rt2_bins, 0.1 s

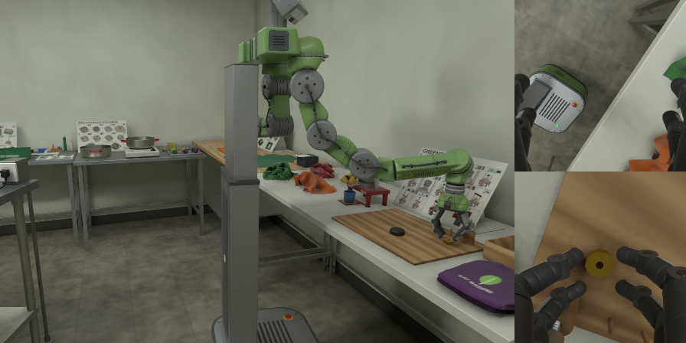R 555 -373 47, 0 0 -100, -64 77 0, 30, tips 18 -23 146, 18 23 147, -18 23 147, -18 -23 147. L 5 618 201, 0 0 -100, 81 59 0, 126, tips 18 74 147, 18 -74 147, -18 -74 147, -18 74 147. Base. Camera -349 -1427 530, 20 96 -22, 98 -21 1

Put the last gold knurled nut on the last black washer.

0 129 128 122 128 128 128 206 128 132 128 128 123 128 128 123 128 128 133 128 128 128 128 128 128 128 0 128 128 128 128 128 128 128 128 128 128 128 128 128 128 128
